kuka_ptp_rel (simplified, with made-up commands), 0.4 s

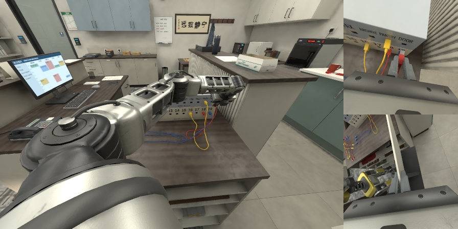R joints 131 65 -121 81 -41 88 -35, 452 -323 330, 4 58 -82, 77 -54 -35, 4. L joints 88 33 -96 50 56 -77 83, 653 416 153, 30 52 -80, 87 -50 0, 14. Torso joints 459. Base. Head 55 35. Camera 91 72 500, 47 67 -57, 82 -57 0

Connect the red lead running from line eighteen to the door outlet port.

R: PTP_REL {A1 -0.08, A2 -0.05, A3 0.00, A4 -0.11, A5 0.03, A6 0.01, A7 -0.07}
R: GRIP(0.0)
L: PTP_REL {A1 -0.60, A2 -1.11, A3 0.15, A4 -2.89, A5 0.15, A6 1.01, A7 -1.15}
L: GRIP(0.0)
